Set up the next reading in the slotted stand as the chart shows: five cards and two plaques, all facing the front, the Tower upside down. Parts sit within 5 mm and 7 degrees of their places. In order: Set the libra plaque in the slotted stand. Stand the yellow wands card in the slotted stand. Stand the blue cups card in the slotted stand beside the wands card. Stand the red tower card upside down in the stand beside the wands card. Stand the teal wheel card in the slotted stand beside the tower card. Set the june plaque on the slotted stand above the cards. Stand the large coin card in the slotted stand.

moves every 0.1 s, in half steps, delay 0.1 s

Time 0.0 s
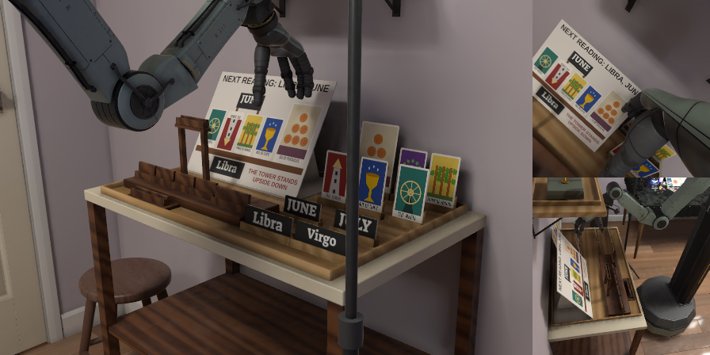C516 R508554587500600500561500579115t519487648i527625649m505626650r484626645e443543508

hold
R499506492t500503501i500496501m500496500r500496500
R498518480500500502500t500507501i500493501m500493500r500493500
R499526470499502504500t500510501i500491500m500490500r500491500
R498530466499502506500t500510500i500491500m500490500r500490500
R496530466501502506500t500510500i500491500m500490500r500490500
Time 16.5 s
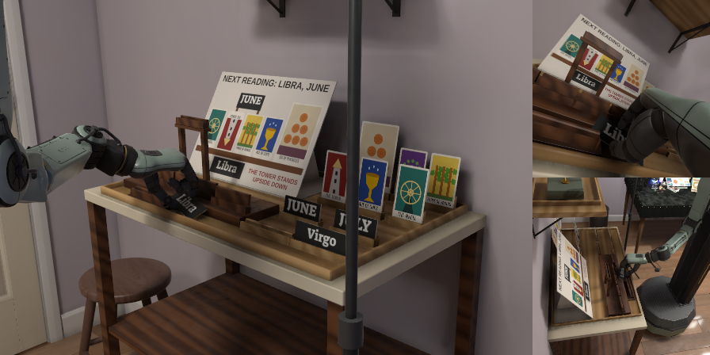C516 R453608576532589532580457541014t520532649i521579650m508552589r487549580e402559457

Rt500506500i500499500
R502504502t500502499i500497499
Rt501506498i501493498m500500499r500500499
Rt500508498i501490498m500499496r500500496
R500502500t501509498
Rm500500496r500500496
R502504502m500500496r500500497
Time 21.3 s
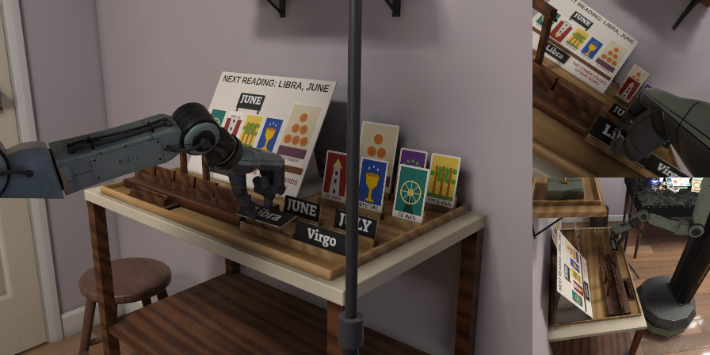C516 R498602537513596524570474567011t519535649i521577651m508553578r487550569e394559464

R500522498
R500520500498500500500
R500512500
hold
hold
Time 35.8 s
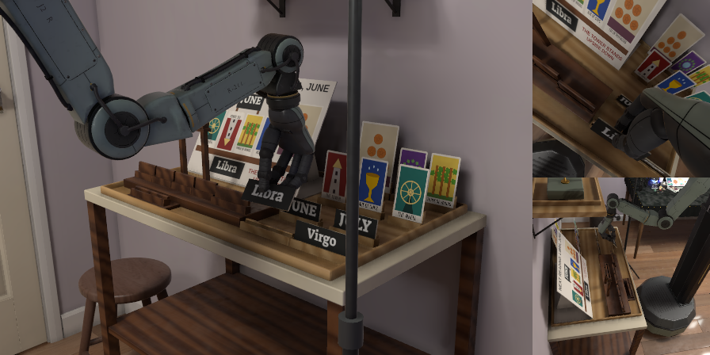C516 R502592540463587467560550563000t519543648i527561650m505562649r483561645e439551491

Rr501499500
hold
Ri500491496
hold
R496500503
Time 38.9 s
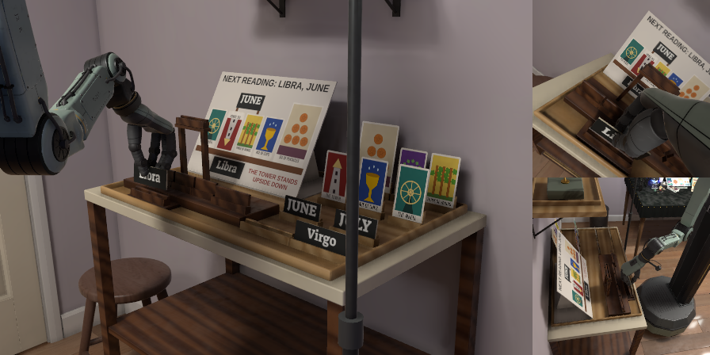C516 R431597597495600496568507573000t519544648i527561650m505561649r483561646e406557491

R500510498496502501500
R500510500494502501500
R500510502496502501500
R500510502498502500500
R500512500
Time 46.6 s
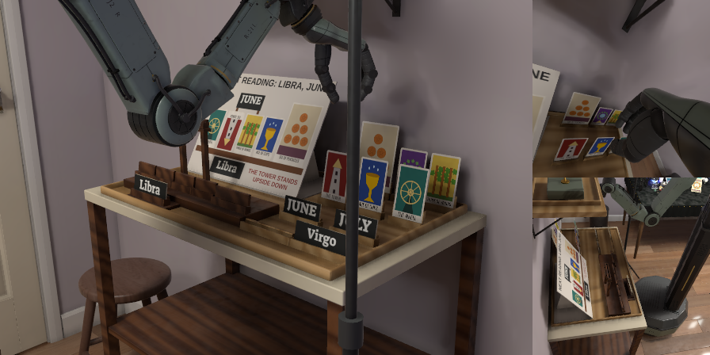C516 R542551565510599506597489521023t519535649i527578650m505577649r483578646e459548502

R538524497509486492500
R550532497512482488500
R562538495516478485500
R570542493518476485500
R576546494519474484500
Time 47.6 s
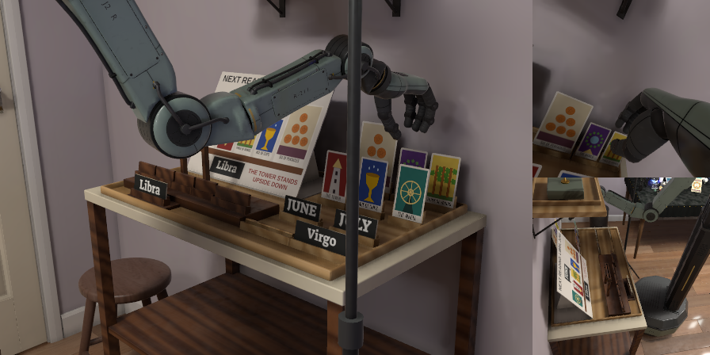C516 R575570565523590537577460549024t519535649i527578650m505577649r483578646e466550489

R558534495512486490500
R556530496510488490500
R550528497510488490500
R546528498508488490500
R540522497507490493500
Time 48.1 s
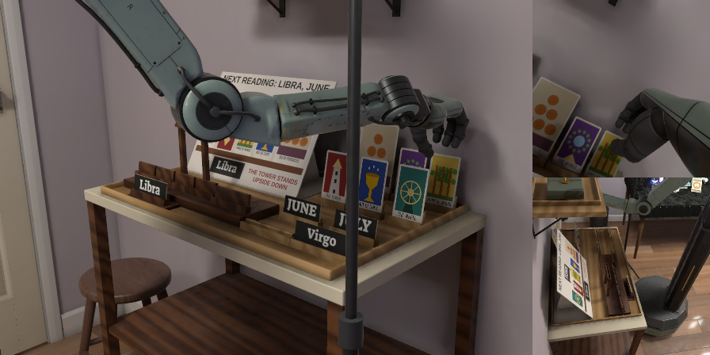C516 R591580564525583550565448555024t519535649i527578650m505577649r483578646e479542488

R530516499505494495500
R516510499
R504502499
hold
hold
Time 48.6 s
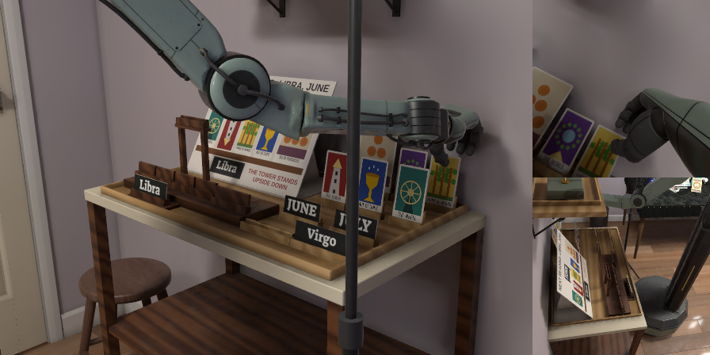C516 R598583564526580554560443556024t519535649i527578650m505577649r483578646e489536489

hold
R505512503
R505522505t500502500m500499500r500497499
R502520502496500503500t500506500i500496500m500496500r500494499
R498516498491500508500
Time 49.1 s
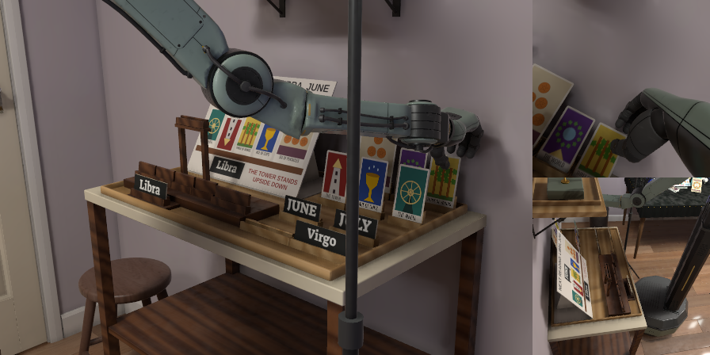C516 R599586565526580554560443556023t519535649i527578650m505577649r483577646e490534489

R498508498486500515500t500505500i500496500m500496500r501495500
R497504496481500520500t500504500i500496500m500496500r500496500
R500500498478500522500t500504500i500496500m500496500
R500500500478500522500i500496500m500496500r500498500
R502498500481500518500i499500500m501500500
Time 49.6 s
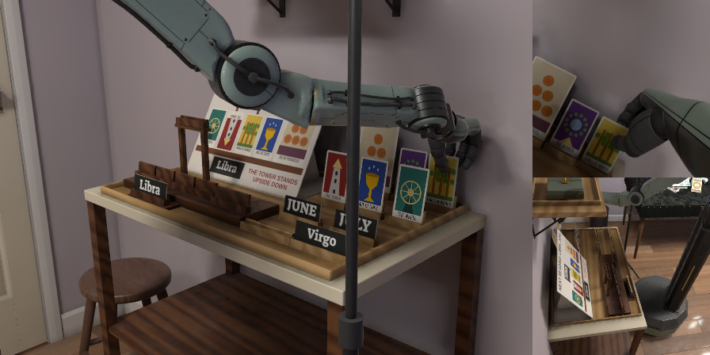C516 R597589564513590542567461563008t519543649i527571650m505571649r483569645e494531491

R500498500488500512500t501505499i500498500m501499500
R500498500493500505500t501500500m500499500
Rt500502499i500499500m500499500
R500498500500500500500t500498500i500499500m500499500
Rt500499500
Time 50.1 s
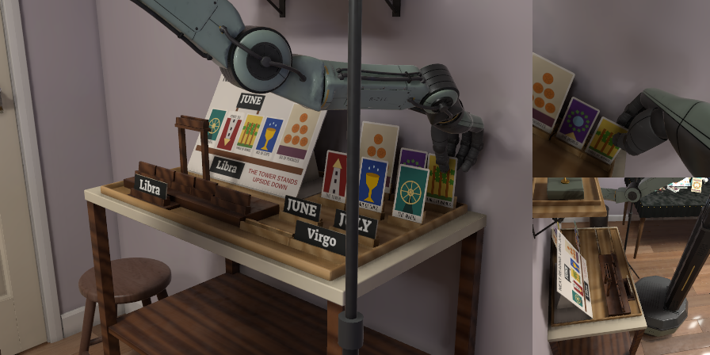C516 R597589563504595532571475566003t520546648i527569650m505568649r484568645e497526494

Rt500502500i500496500m500496500r500496500
Rt500503500i500495500
Ri500495500m500496500r500495500
Rt500499500i500499500m500501500r500496500
Rt500503499i500498499m500500499r500496500
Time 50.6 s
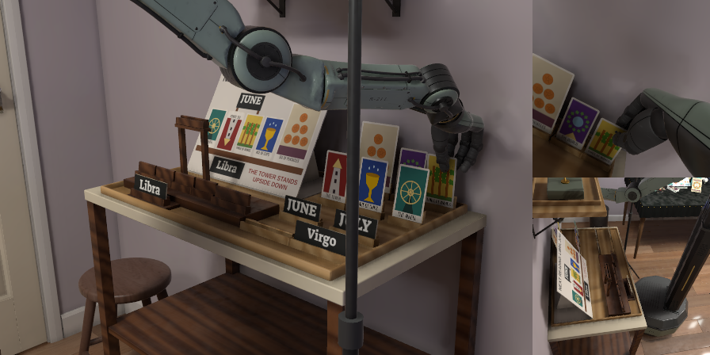C516 R597589563504595532571474566000t520547649i527564650m505564650r484563645e497526494

Rt501508497i500497498m500499499r500498500
Rt501509497i500495498m500498499
hold
hold
R500480500498500502500t500507498
R498458500495500505500
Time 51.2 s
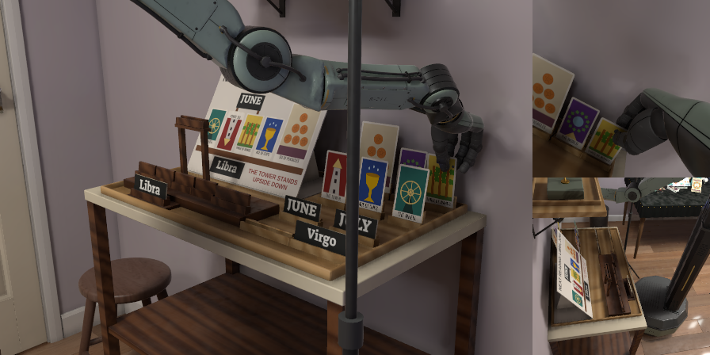C516 R597588563504595532571475566000t520549648i528564650m505565649r484561645e497526494

R486438503493500507500
R472430503494500509500
R456436504
R443448508499498504500
R433454510
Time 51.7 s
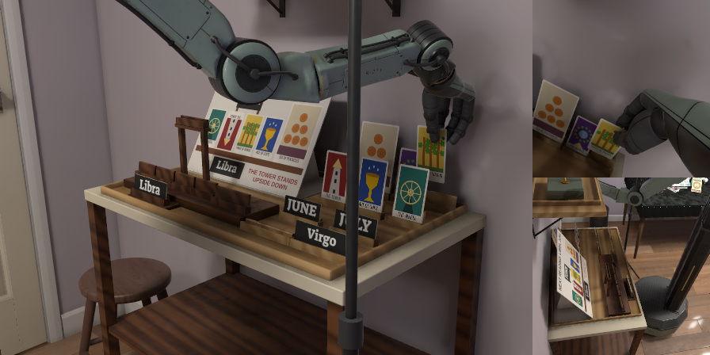C516 R589572564499596528572482567000t520549648i528564650m505565649r484561645e493530494

R425454512501500504500
R413456514501500506500
R406458517
R402462518501498504500
R400468520501498506500
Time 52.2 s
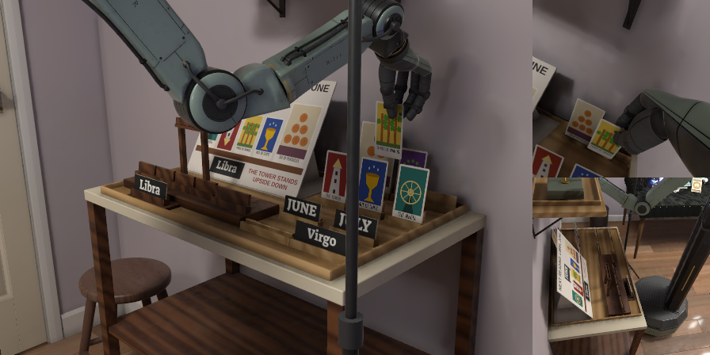C516 R566559567497596529573483566000t520549648i528564650m505565649r484561645e479541494

R398476521
R396484519501498506500
R396490521501498506500
R396498521499498506500
R394504521501498506500
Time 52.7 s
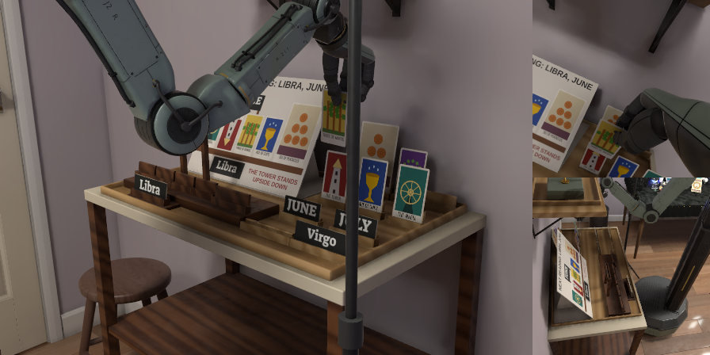C516 R538553573494595530573484566000t520549648i528564650m505565649r484561645e463550493

R394510523501498506500
R396514523
R396516523501498504500t501507498m500497499
R396518523501498504500
R398518523501498504500
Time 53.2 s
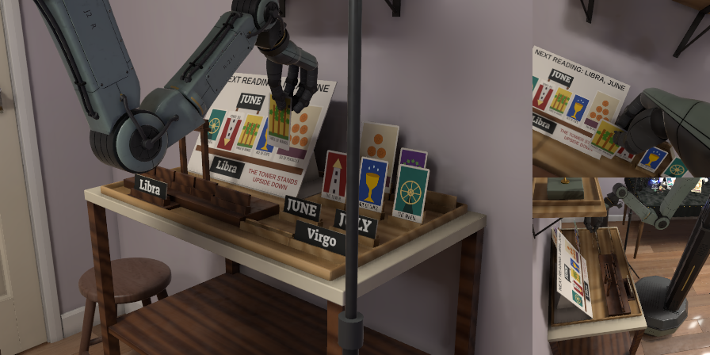C516 R509557579490595530573486567000t520549648i528564650m505565649r484561645e446556489

R399520525501498506500
R399522525
R401524524501500504500
R401526524503500504500
R401526524
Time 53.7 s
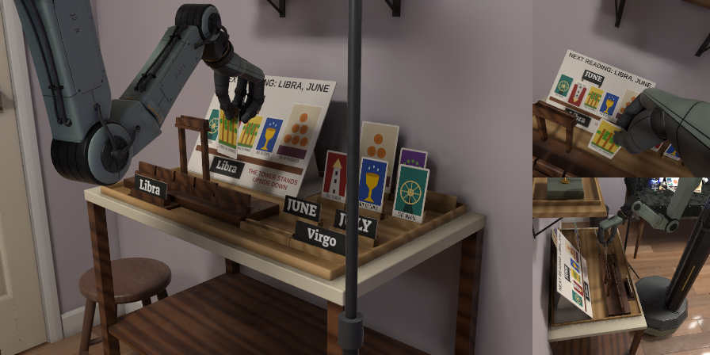C516 R480563586487594531574488566000t520549648i528564650m505564649r484561645e433559482

R401528524501498504500
R409532523
R427538522
R450540517
R477538510
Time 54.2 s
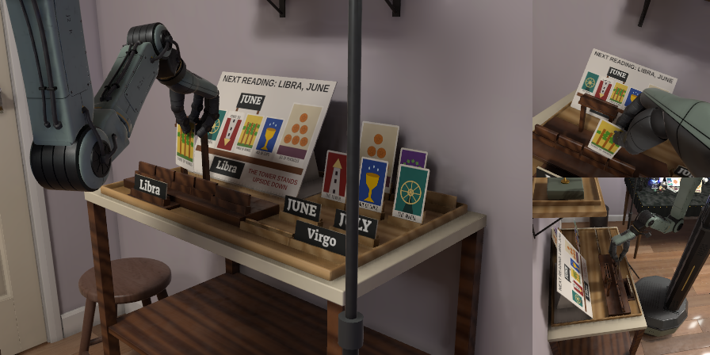C516 R456572592486594531574489567000t520549648i528564650m505564649r484561645e427560476

R497530507
R503516504502500502500
hold
hold
hold
hold
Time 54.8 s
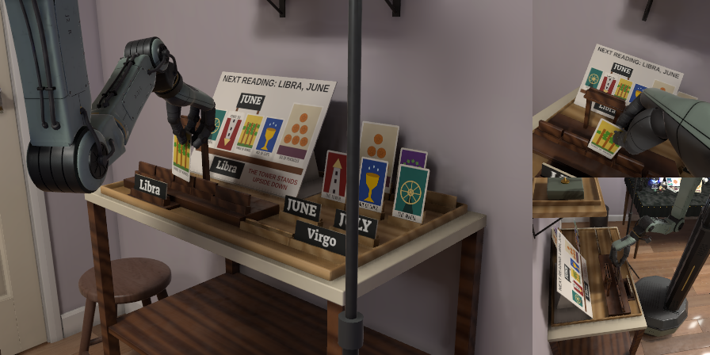C516 R455577593485594532574489567000t520549648i528564650m505564649r484561645e426560474

R504504501
R509510504498500500500
R509512504
R507512505
R504512501
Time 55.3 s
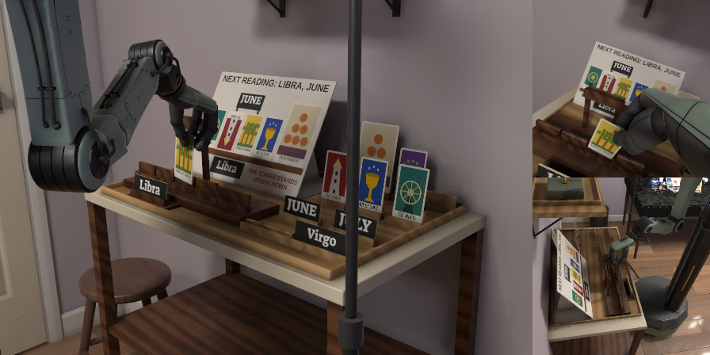C516 R456579594485594531574490567000t520549648i528564650m505564649r484561645e427560474

R502512498
R501510494
R503504493
R498502500495498495500
R492502510488498490500
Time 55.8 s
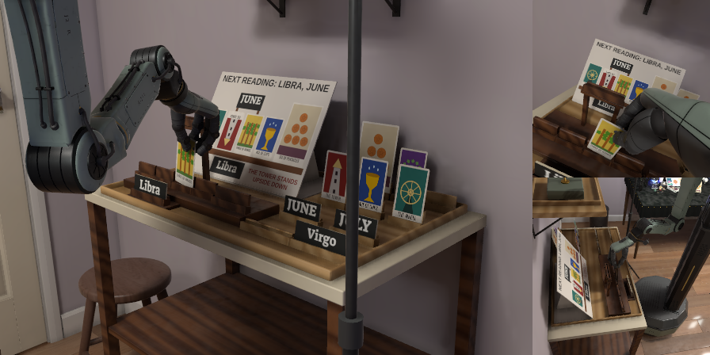C516 R457582593485594531573490567000t520549648i528564650m505564649r484561645e426560473

R486502515488500488500
R484500513490500490500
R491500508493500495500
hold
hold
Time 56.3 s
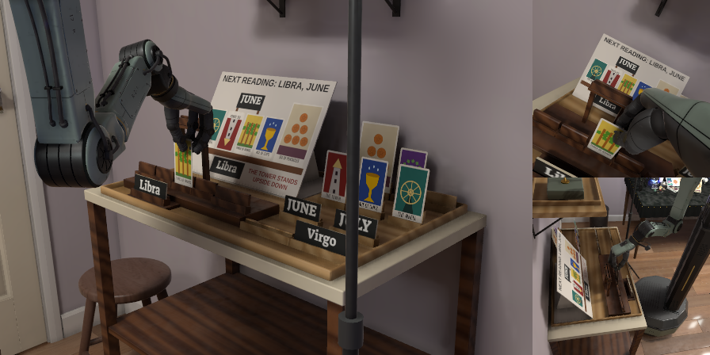C516 R454582596493597522572490568000t520549648i528564650m505564649r484561645e427559479

hold
hold
R498502498510504488500
R495504495518506478500t501506498i499496499r500499500
R495504495516504485500t500502500i500499500m500499500
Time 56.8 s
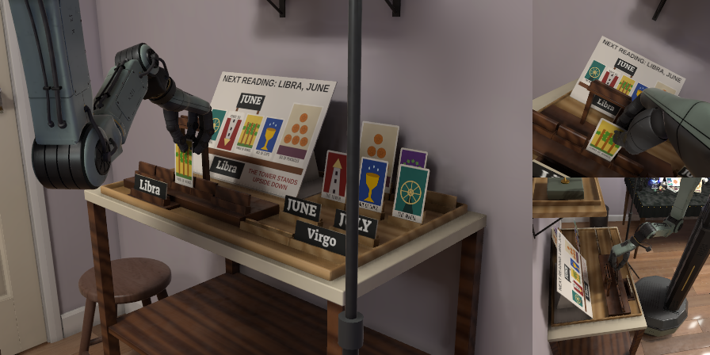C516 R454583596499596527573482566000t520549648i528564650m505564649r484560645e426560477

Rt500499500i501500500m500501500r500501500
Ri500501500
R500500502t500499500m500501500r500502500
Rt500499500i500501500m500501500r500502500
Rt500497500i500503500m500503500r500504500
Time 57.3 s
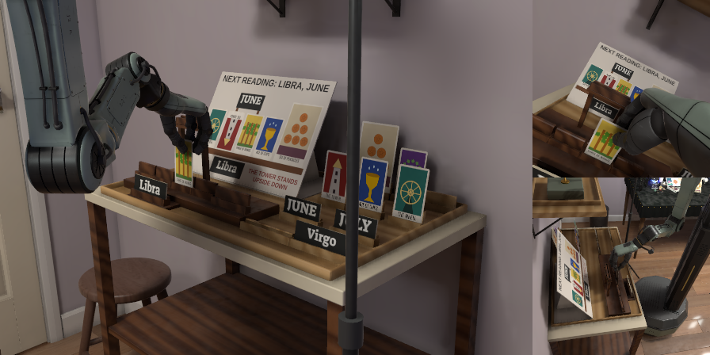C516 R454583596504595531573476564000t520547648i527566650m505566650r484562645e426560472

Rt500494500i500506500m500505500r500507500
Rm500505500r500510500
hold
hold
Rt500499500
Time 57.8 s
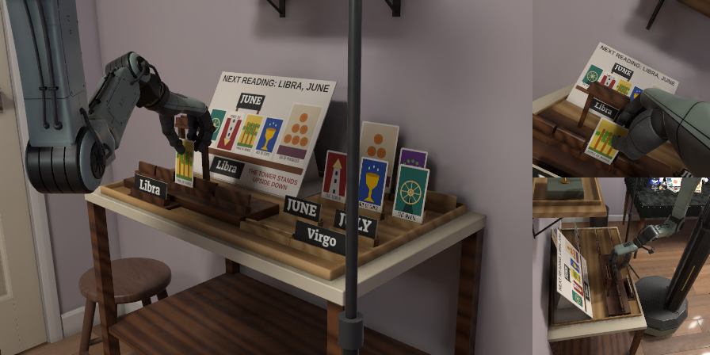C516 R454583596504595531573476564011t520541648i528572650m505572649r484573645e426560472

hold
hold
R502482500
R508464497t500498500i500502499m500502500r500502500
R527454493496498503500t500497500i500503499m500503500
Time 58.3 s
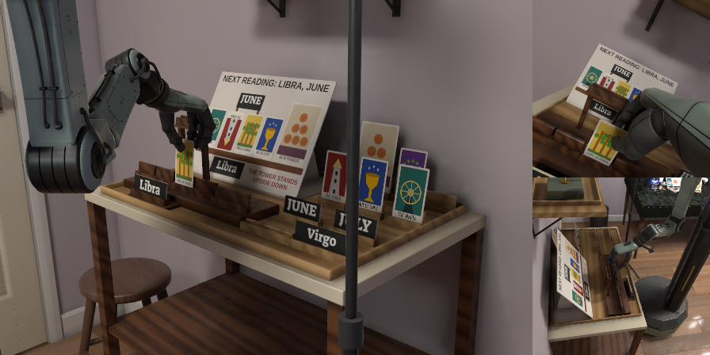C516 R455580595504595531573476564012t520540648i528572650m505572649r484573645e426560473

R549454489495498505500i500502500
R578470484491496506500
R600492478487496506500
R608502478487496506500
R608502478489496504500
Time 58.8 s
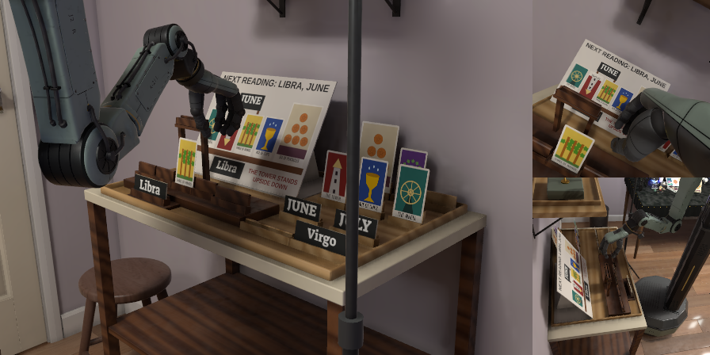C516 R474573591497597524572485568018t520537648i528574650m505575649r484575645e429559480

R608498478489498504500
R606498481489498504500
R608498480489498504500
R608498480489498504500
R608498480491498504500
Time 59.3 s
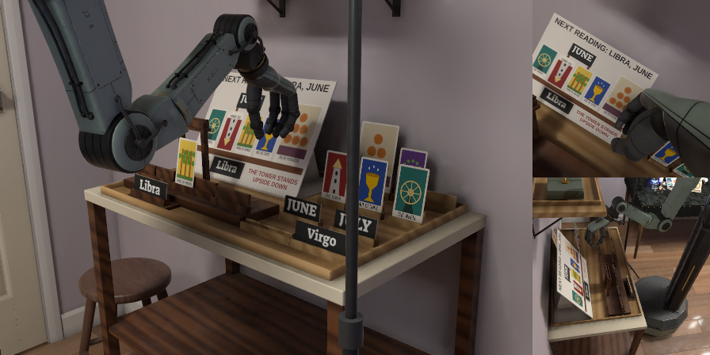C516 R504573584491599513570497572018t520537648i528574650m505575649r484575645e442556491

R608498480491498504500
R606502477491498504500
R603506473491498504500
R604512469491498504500
R604514467491498504500
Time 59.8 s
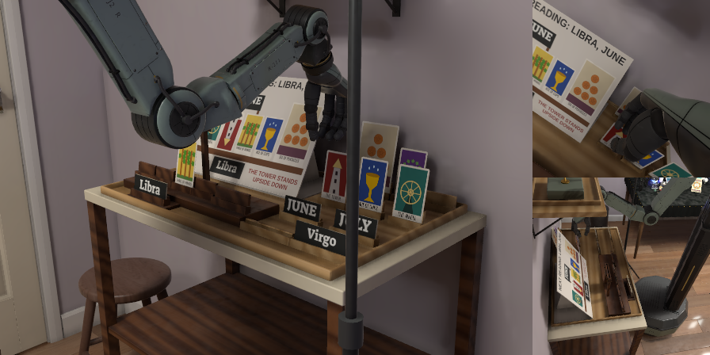C516 R534574577486599503567508574018t520537648i528574650m505575649r484575645e461549499

R597518466491498504500
R589520465492498501500
R570518469494498501500
R547514477496498501500
R523506490498500498500
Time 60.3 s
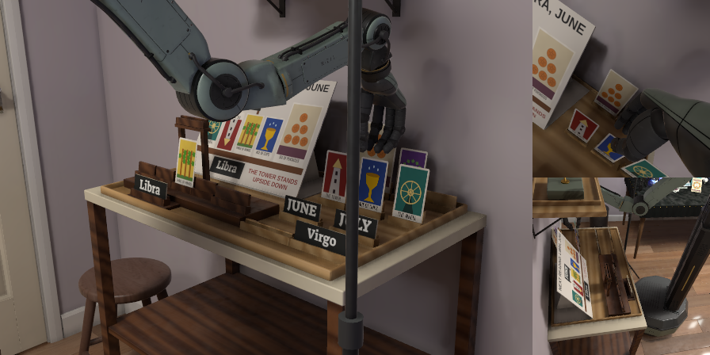C516 R557579568481598495565516574018t520537648i528574650m505575649r484575645e479538502

R506500497
hold
hold
hold
R498516500
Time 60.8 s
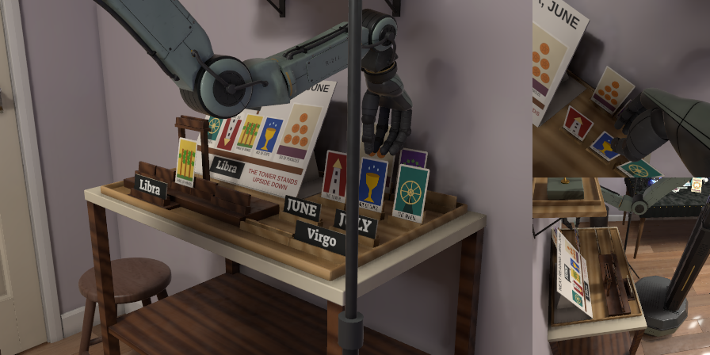C516 R559579567482598494565516574018t520537648i528574650m505575649r484575645e481537502

R494530501
R492536499
R493536497t500501500i500498500m500499500r500499500
R495530495t500504500i500495500m500496500r500495500
R495522497m500496500
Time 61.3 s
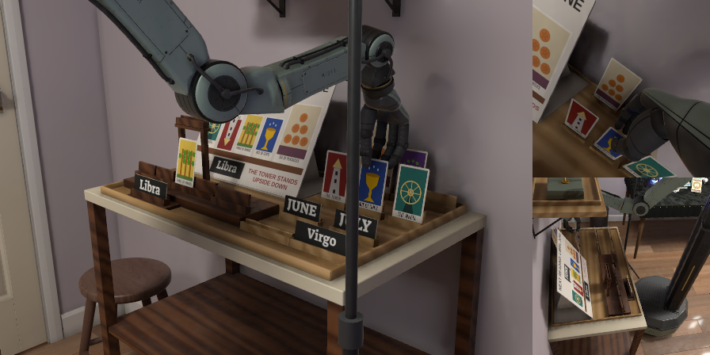C516 R557588567482598494565517574016t520538648i528573650m505574650r484574645e479539501

R498512498t500504500i500496500m500496500r500495500
Rt500503500m500496500
Rt500501500i500499500m500500501
Rt500503499i500497499m500499500r500496500
Rt499500500i500498500m500499500r500499500
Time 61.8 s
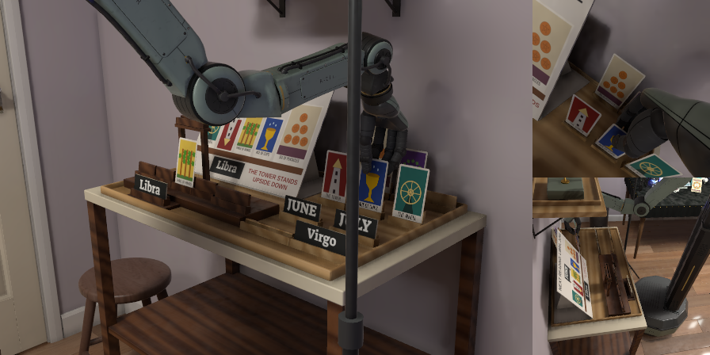C516 R557590566482598494565516574007t520543648i528568650m505569650r484568645e478540500

Rt499503501i500496500m500495500r500496500
Ri500496500m500495500r500496500
Rt500504500i500496500m500495500
Ri499500500m500499500r500498500
Rt501505498i499498499m500500499r500496500
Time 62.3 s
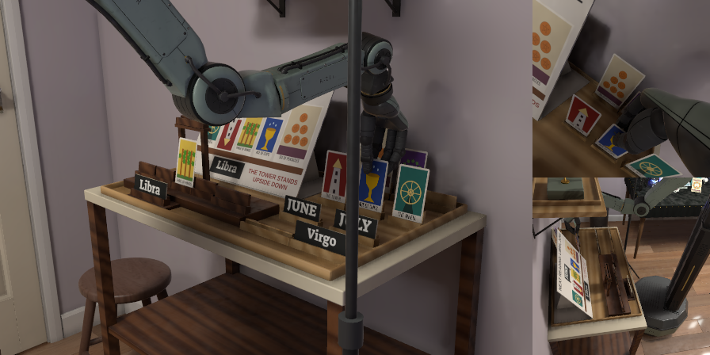C516 R557590566482598494565516574000t519546649i528564650m505563650r484563645e478540500

Rt501508497i500496498m500499499
Rt501510497i500494498m500498499
Rr501498499
Rr501497499
hold
Ri500494498r500498499
R502496502
R503478504
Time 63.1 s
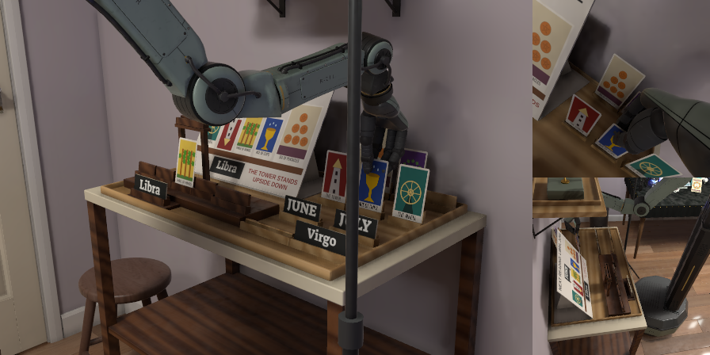C516 R557590566482598494565516574000t519547649i527563650m505563649r484560646e478540500

R501458506
R486446511502500498500
R462446515504500499500
R430464515504500501500
R407482515506502501500
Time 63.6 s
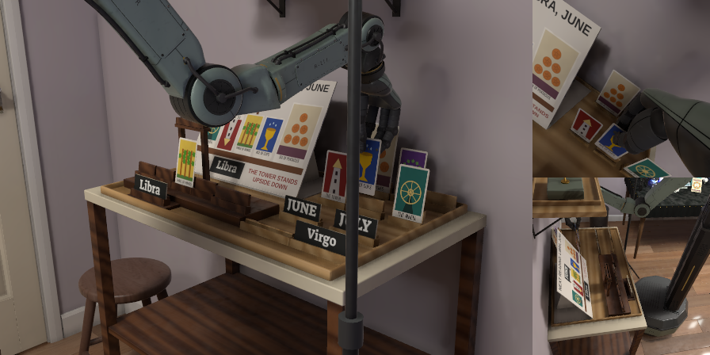C516 R552578569483599497565514575000t519547649i528563650m505562649r484560645e477540501

R397492515506500501500
R395492515506500501500
R395494515506500501500
R397494515504500501500
R397494515505500503500
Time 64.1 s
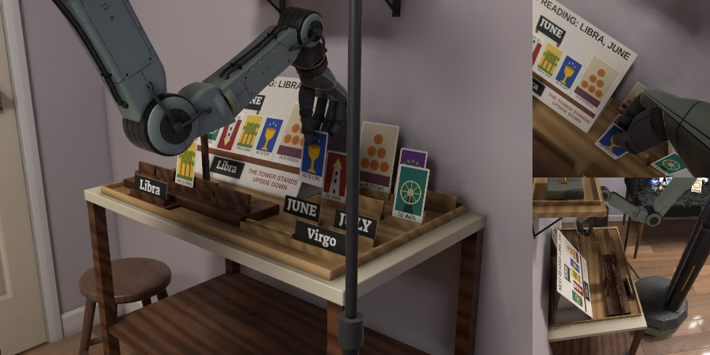C516 R523575574484599503566508575000t519547649i528563650m505562649r484560645e458551496

R395494517507500503500
R395494517506500501500
R397492515504500501500
R397492515504500501500
R397492517506500501500
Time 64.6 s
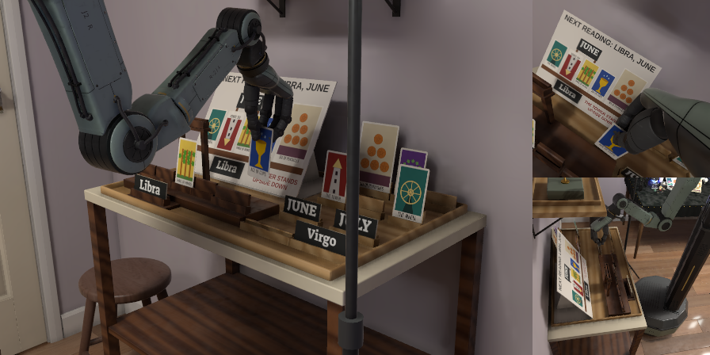C516 R495572578485598508566504575000t519547649i528563650m505562649r484560645e442557489

R397492517507500503500
R401494514505500503500
R417506513504500501500
R435518514
R467526510
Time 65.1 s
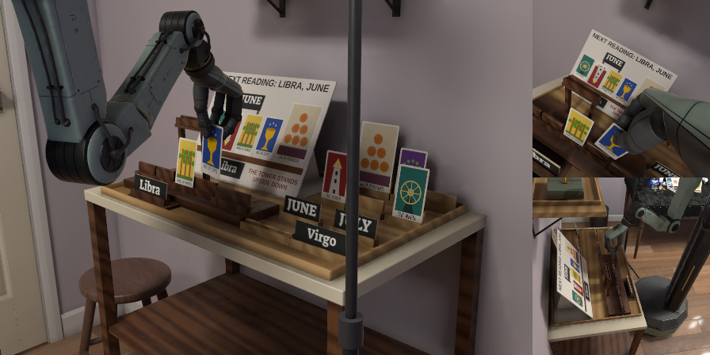C516 R469572583485598513567500574000t519547649i528563650m505562649r484560645e431559482

R493528505
R503518504
hold
hold
R500500500502500500500
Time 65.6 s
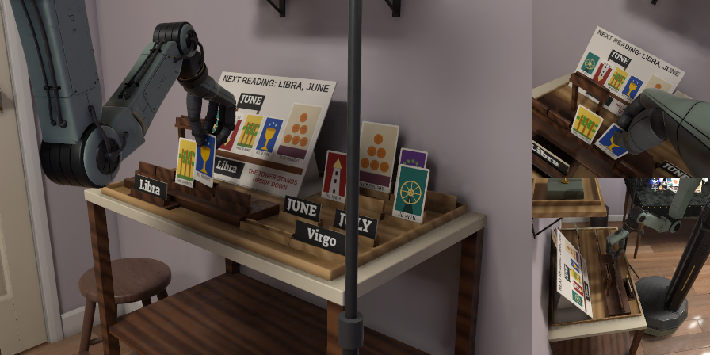C516 R466577584484598513567501575000t519547649i528563650m505562649r484560645e430559479

hold
hold
R505506503498498502500
R507512507499498504500
R508516509499498504500
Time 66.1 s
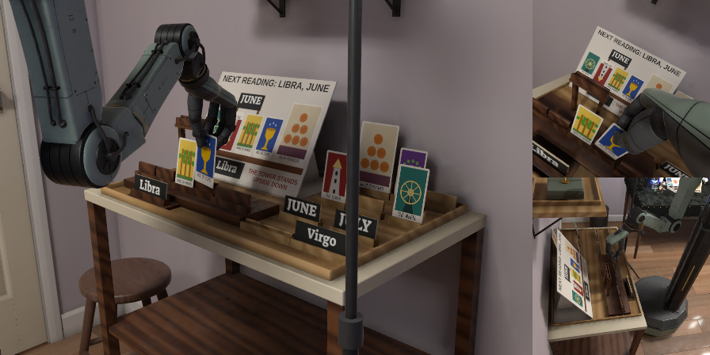C516 R467578585483598513566501575000t519547649i528563650m505562649r484560645e430559480

R507514507
R502514502500498500500
R500514498t500508497
R501510494
R503504493
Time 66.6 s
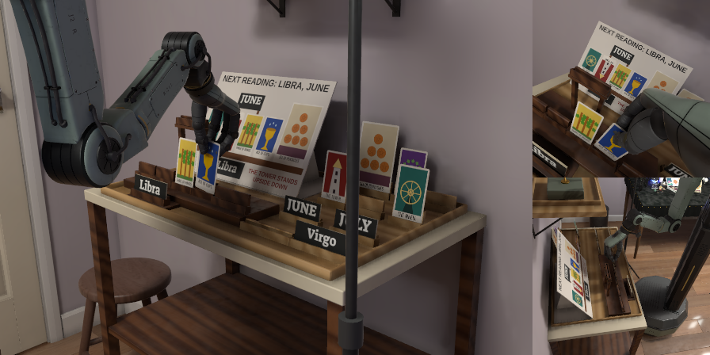C516 R468582585481597512565503576000t519547648i528563650m505562649r484560645e430559480

R498502500495500497500
R492504510490500492500
R486506515488498488500
R486504513488498488500
R491502508
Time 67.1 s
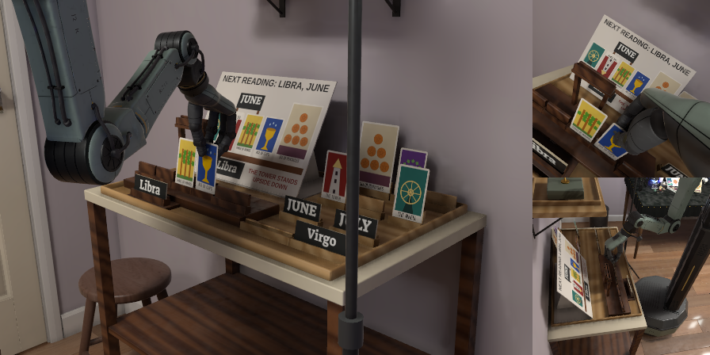C516 R466583587488599505565504576000t519547648i528563650m505562649r484560645e430559482

hold
hold
hold
hold
hold
